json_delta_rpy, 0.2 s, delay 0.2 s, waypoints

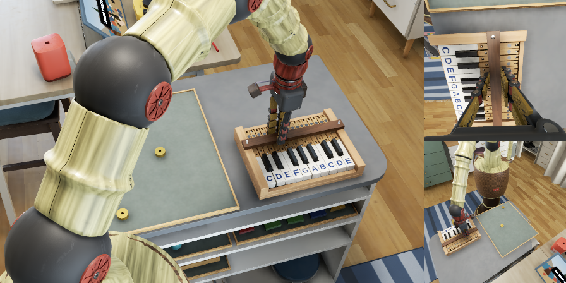R 606 -358 794, 0 1 -100, 96 29 0, 25. Base. Camera -278 -196 1754, 66 1 -75, 2 -100 1

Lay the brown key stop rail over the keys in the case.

{"arm": {"position": {"x": -0.5, "y": 0.4, "z": -0.6}, "rotation": {"roll": -0.2, "pitch": 0.2, "yaw": 0.2}, "grip": 0.29}}
